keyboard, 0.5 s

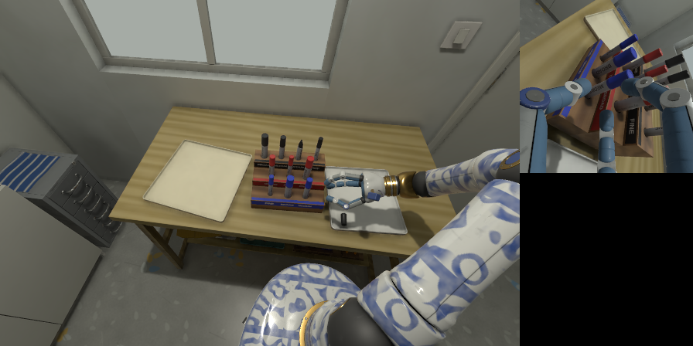R 217 606 408, -92 35 17, 4 -35 94, 39, tips 0 -27 147, 23 14 147, -24 14 146. Base. Camera 751, 0 79 61, 100 0 0

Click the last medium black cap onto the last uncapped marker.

> d14 s7 i7 q13 l14
